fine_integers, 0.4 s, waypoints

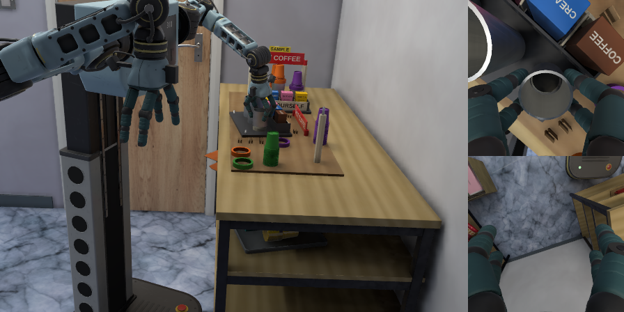R 318 -411 309, 0 0 -100, 0 100 0, 112, tips 19 -66 131, 19 66 131, -19 66 131, -19 -66 131. L 281 470 80, 6 19 -98, 94 -33 -1, 39, tips 19 28 130, 19 -28 131, -19 -29 131, -19 28 131. Base. Camera 750 -1176 619, -30 87 -39, 94 35 6
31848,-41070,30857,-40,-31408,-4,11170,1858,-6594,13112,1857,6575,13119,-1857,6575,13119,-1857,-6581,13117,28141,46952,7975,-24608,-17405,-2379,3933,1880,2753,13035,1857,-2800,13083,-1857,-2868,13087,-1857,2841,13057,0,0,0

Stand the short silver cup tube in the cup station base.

31855,-41058,30860,-41,-31402,-5,11170,1858,-6583,13117,1857,6567,13123,-1857,6567,13123,-1857,-6567,13123,28139,46944,6217,-24699,-17481,-2324,2456,1857,1901,12830,1857,-1375,12712,-1857,-1330,12718,-1857,1419,12688,0,3,-1
